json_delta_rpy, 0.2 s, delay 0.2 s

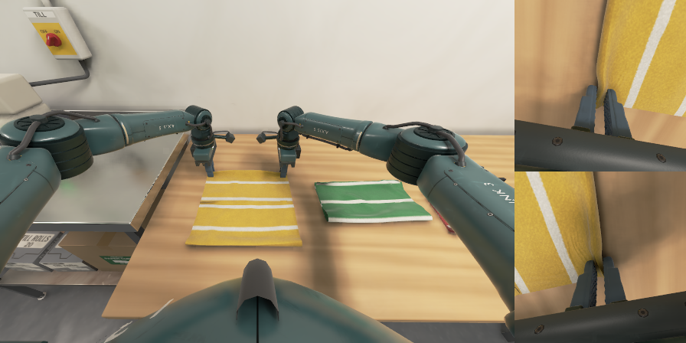R 582 -93 834, -1 1 -100, 100 -1 -1, 11. L 586 170 833, -2 0 -100, -100 0 2, 12. Base. Head 0 43. Camera 111 0 1279, 73 0 -68, 0 -100 0

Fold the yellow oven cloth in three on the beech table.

{"right": {"position": {"x": -0.1, "y": -0.4, "z": 0.4}, "rotation": {"roll": 0.0, "pitch": 0.2, "yaw": -0.1}, "grip": 0.05}, "left": {"position": {"x": -0.1, "y": 0.0, "z": 0.0}, "rotation": {"roll": 0.0, "pitch": -0.4, "yaw": 0.0}, "grip": 0.07}}
